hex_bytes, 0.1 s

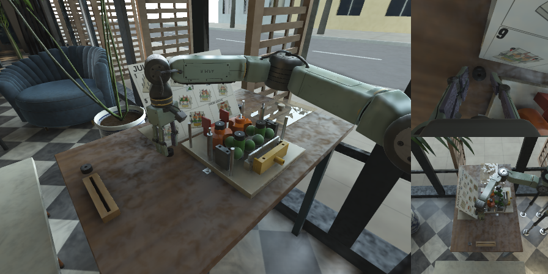R -129 383 547, 0 100 0, 59 0 80, 45. Base. Camera 422, -1 54 84, 100 1 0

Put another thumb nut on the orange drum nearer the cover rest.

8007FA83B800800800A1E800800800
